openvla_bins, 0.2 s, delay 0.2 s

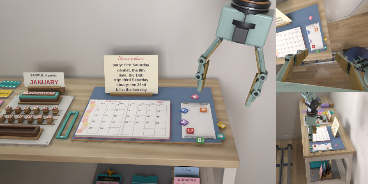R 248 -1 843, -9 85 52, 90 30 -32, 124. Base. Camera 622, -5 -85 -52

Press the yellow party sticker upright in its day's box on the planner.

132 136 139 124 151 150 81 128 128 128
